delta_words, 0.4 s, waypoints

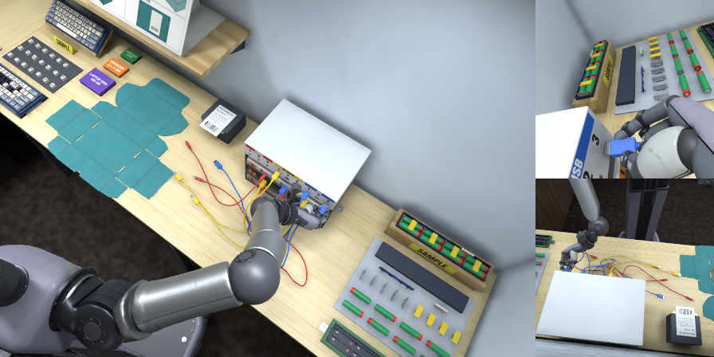R 202 937 392, 56 44 70, 62 33 -71, 0, tips 0 42 98, 14 58 106, 6 38 53, -8 36 48. Base. Camera 1130, 5 89 45, 100 -5 0

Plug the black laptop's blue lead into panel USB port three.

R right 3 away 15 ccw 1t518529478i510448464m500500500r500499499 B500500500
